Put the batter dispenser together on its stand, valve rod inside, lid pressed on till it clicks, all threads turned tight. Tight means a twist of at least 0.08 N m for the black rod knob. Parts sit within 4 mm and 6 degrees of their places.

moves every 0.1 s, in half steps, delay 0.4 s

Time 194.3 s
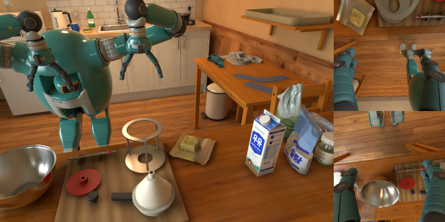C530 R383584445500600500599500514126t500425646i512574647m488574647e316537416 L471577451500600500401500486126t500575645i512426647m488426647e508542512

hold
B500501500
B501504500
B502508501
B503511502
B503515502
B504519502
B505522503
B506525504
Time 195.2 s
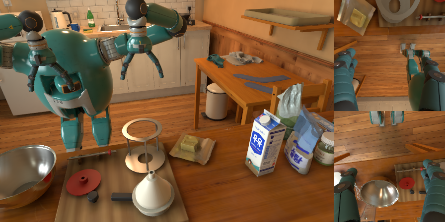C530 R384584445500600500599500514126t500425646i512574647m488574647e318537415 L472577451500600500401500486126t500575645i512426647m488426647e509542512

B506527504
B507530504
B507532504
B507534504
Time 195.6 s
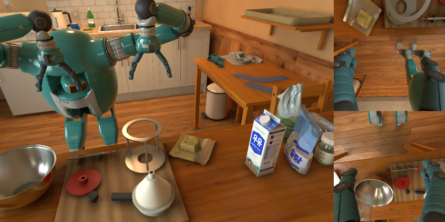C530 R393584445500600500599500515126t500425646i512574647m488574647e326537414 L481577452500600500401500486126t500575645i512426647m488426647e517542512

B508536505
B508537505
B508537505
B509537505
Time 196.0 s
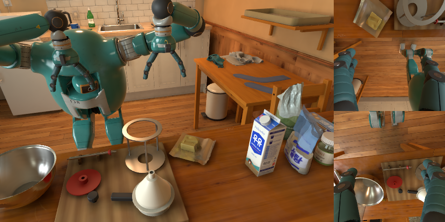C530 R408584444500600500599500516126t500425646i512574647m488574647e341537413 L495577452500600500401500484126t500575645i512426647m488426647e531542513

B509538505
B508538505
B508537505
B508535505
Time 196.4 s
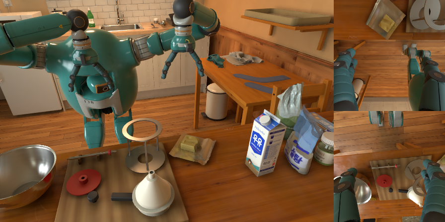C530 R426584443500600500599500517126t500425646i512574647m488574647e359537411 L513577452500600500401500483126t500575645i512426647m488426647e548542514

B507533504
B507532504
B507530504
B506527504
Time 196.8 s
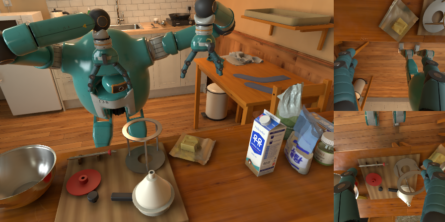C530 R444584443500600500598500519126t500425646i512574647m488574647e378537409 L532577453500600500402500481126t500575645i512426647m488426647e565542516

B506525503
B505522503
B504518502
B503514502
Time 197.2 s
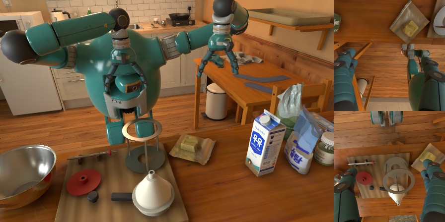C530 R459584443500600500598500520126t500425646i512574647m488574647e394537408 L547577454500600500402500480126t500575645i512426647m488426647e579542517

B502511501
B502508501
hold
hold
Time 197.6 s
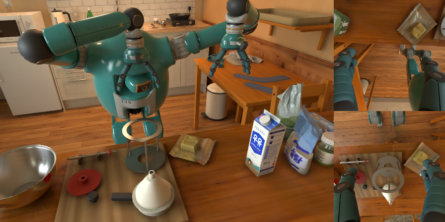C530 R470584442500600500598500521126t500425646i512574647m488574647e405537408 L558577455500600500402500479126t500575645i512426647m488426647e590542518

hold
hold
hold
hold
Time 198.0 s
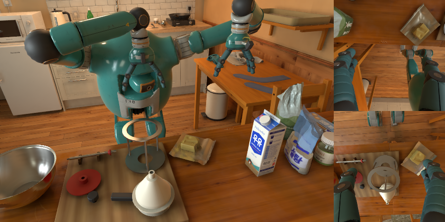C530 R474584443500600500598500521126t500425646i512574647m488574647e409537408 L562577455500600500402500479126t500575645i512426647m488426647e593542518

E490496
E466487
E433474
E401461
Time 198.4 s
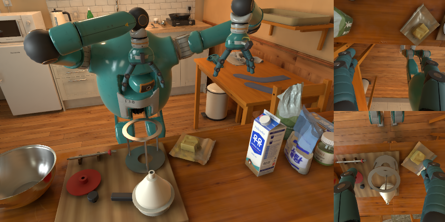C530 R474584443500600500598500521126t500425646i512574647m488574647e409537408 L561577455500600500402500479126t500575645i512426647m488426647e593542518

E379452
E372450
E381453
E405463
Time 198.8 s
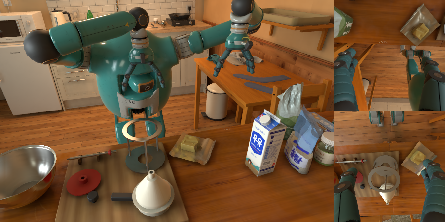C530 R474584442500600500598500521126t500425646i512574647m488574647e409537408 L561577455500600500402500479126t500575645i512426647m488426647e593542518

E441477
hold
hold
hold
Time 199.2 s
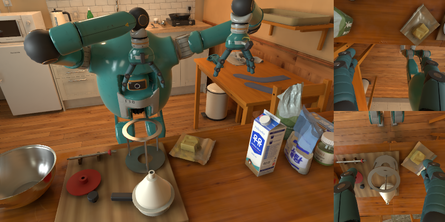C530 R474584442500600500598500521126t500425646i512574647m488574647e409537408 L561577455500600500402500479126t500575645i512426647m488426647e593542518

hold
hold
hold
hold
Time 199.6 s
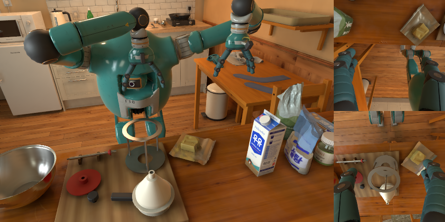C530 R474584442500600500598500521126t500425646i512574647m488574647e409537408 L561577455500600500402500479126t500575645i512426647m488426647e593542518

hold
L498502500500500502500
L494504501501500506500
L490508501501502508500
L488510501503502510500
L486510502503502512500
L482512500502502516500
L478514501502502520500e504512503
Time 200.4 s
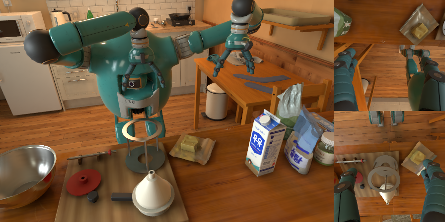C530 R474584442500600500598500521126t500425646i512574647m488574647e409537408 L561577455498600501402498479126t500575645i512426647m488426647e593542519

L476514501503502522500e504514503
L474512499501502524500e502510504
L470514502503502526500e503510506
L468514500503502528500e504514503
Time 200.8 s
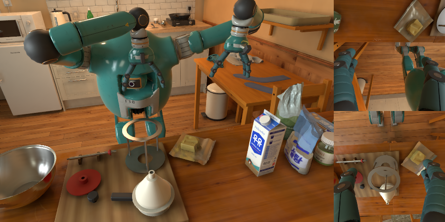C530 R474584442500600500598500521126t500425646i512574647m488574647e409537408 L557580456489599503403489480126t500575645i512426647m488426647e593543519

L467512496502500530500e504516503
L465508494502498532500e504516503
L463506494502498534500e506522501
L463502490500496536500e506524501
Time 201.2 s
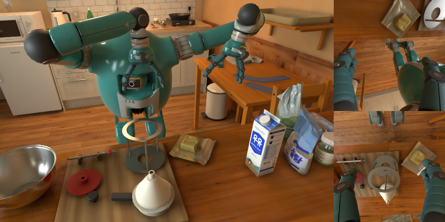C530 R474584442500600500598500521126t500425646i512574647m488574647e409537408 L551583456471596505406473481126t500575645i512426647m488426647e594545520

L462500486500496536500e506522499
L466500484502494536500e506522497
L466496482503492538500e504518498
L467494478503492538500e505522495
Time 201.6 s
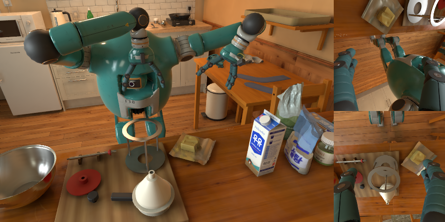C530 R474584442500600500598500521126t500425646i512574647m488574647e409537408 L542584455449586507415451480126t500575645i512426647m488426647e595549521

L471492475502492536500e507528493
L473488473502490536500e505524491
L474490471502488536500e503520490
L476490469504488534500e505524489
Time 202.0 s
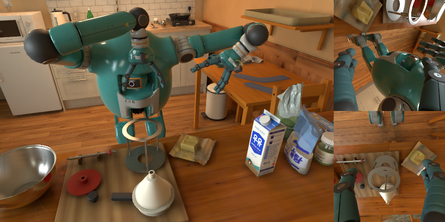C530 R474584442500600500598500521126t500425646i512574647m488574647e409537408 L534583451427568505433430476126t500575645i512426647m488426647e596554520

L480488468506488532500e505522487
L484490466506488530500e505522487
L486494465505488528500e502518484
L488494467507488525500
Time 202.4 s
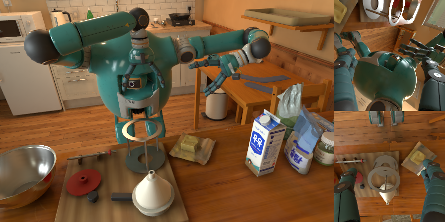C530 R474584442500600500598500521126t500425646i512574647m488574647e409538408 L527581445411545500457415470126t500575645i512426647m488426647e597558518

L490496467509488521500e502516484
L490496469506488519500e503514488
L492500471506488517500e500508484
L493502473508490515500e502508484
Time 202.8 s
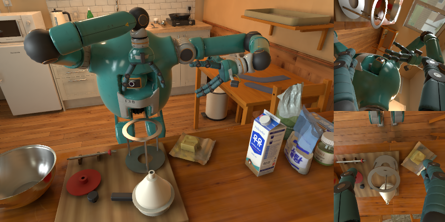C530 R474584442500600500598500521126t500425646i512574647m488574647e409538408 L523578438403524493480409463126t500575645i512426647m488426647e598563514

L495502474508492513500e502506486
L495500478505492511500e499504488
L498502482505494507500e501502492
L498502486505496505500e499504492
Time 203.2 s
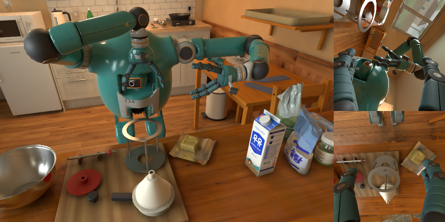C530 R474584442500600500598500521126t500425646i512574647m488574647e409537408 L521577431402510485498410457126t500575645i512426647m488426647e598566511

L499502488502496504500e502500496
L497500494502496504500
L498502498
hold
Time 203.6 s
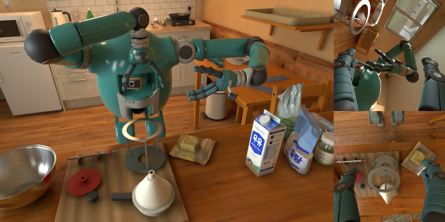C530 R474584442500600500598500521126t500425646i512574647m488574647e409538408 L520577426402502480508412453126t500575645i512426647m488426647e598567508

hold
hold
R501502494500496500500 L500500500506500501500
R502502484500492500500 L500500500514500502500
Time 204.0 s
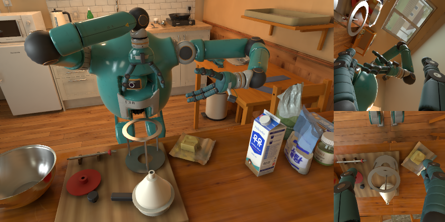C530 R474584442500600500598500521126t500425646i512574647m488574647e409538407 L519577424402500478511414451126t500575645i512426647m488426647e598567508

R504504467500484500500 L500500500529500507500
R506506451500476500500 L500500500541500509500
R508508435500468500500e487522491 L500500500550502512500
R511510422500462500500e487518493 L500500500556502513500
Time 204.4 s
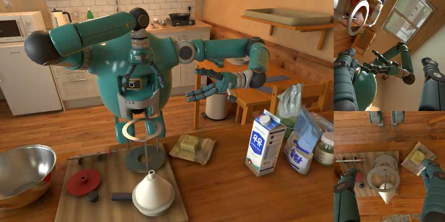C530 R474584441500600500597500523126t500425646i512574647m488574647e409538407 L519577424403500478512415448126t500575645i512426647m488426647e598567508

R512514416500458500500e486506498 L500500500560500513500
R512518414500456500500e488506497 L500502500562500513500
R512514414498456498500 L500500500560500515500
R512518412498454498500 L500500500560500515500
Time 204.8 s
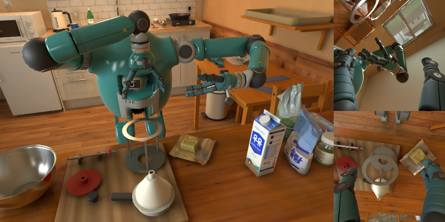C530 R475585429500600500591500543126t500425646i512574647m488574647e407543406 L519577424402500478517438424126t500575645i512426647m488426647e598565507

R511520410498454500500 L500498500558500513500
R512522412498454500500 L500500500558500513500
R512526414498454500500 L500500500560500513500
R512528414498454498500e520516498 L500500500560502513500
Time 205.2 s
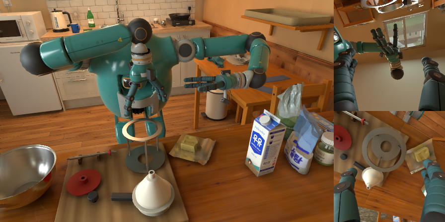C530 R478589410500600500572500570126t500425646i512574647m488574647e405545405 L519577424402500478522481404126t500575645i512426647m488426647e598562506

R512532416498454498500e524514499 L500500500560500515500
R513536420498454500500e532520500 L500500500560500515500
R513542424498454500500e536522502 L500498500560500513500
R510554430500456500500e531526504 L500502500560500513500
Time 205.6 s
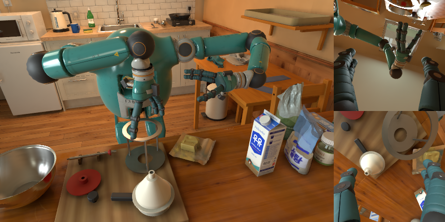C530 R480594390500600500543500590126t500425646i512574647m488574647e408551404 L519577424402500478521528406126t500575645i512426647m488426647e598560506

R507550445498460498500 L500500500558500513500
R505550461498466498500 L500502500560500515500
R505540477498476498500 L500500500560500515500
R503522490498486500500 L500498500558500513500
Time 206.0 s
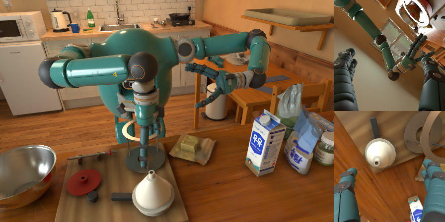C530 R482603373499600501510500599126t500425646i512574647m488574647e415556404 L519577424402500478516569429126t500575645i512426647m488426647e597559506

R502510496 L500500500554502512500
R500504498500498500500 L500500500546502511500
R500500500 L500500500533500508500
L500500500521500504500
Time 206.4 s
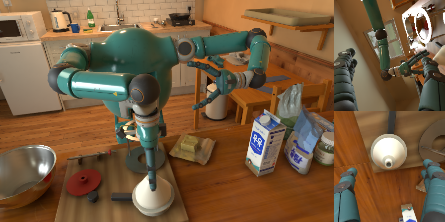C530 R484613365500600500488500599126t500425646i512574647m488574647e420561404 L519577424403499478507594467126t500575645i512426647m488426647e597558506

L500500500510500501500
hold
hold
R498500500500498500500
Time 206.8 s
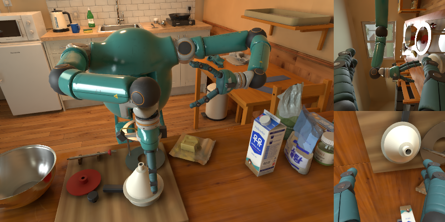C530 R484614365500600500486500599126t500425646i512574647m488574647e421561405 L519577424402499478500600497126t500575645i512426647m488426647e597557505

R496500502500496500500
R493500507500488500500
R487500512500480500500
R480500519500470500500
